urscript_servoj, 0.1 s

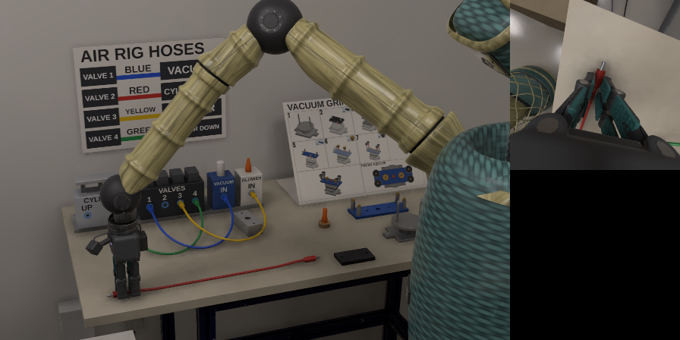R joints 126 12 17 93 -33 -40 -5, 809 -190 869, 0 0 -100, 53 -85 0, 13. Torso joints 630. Camera 243 1122 1745, 19 -90 -39, -98 -21 0
servoj([2.1971, 0.2129, 0.2888, 1.6164, -0.5717, -0.6981, -0.0922])
rq_move(226)
set_torso([0.630])

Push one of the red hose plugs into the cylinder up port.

servoj([2.1923, 0.2129, 0.2885, 1.6131, -0.5720, -0.6968, -0.0935])
rq_move(254)
